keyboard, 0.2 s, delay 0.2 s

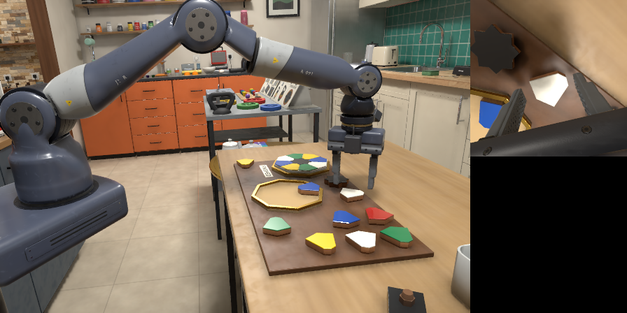R 253 297 706, 0 100 0, 87 0 -49, 64. Base. Camera 348, -2 30 95, 100 5 0

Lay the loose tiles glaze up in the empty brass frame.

> f5
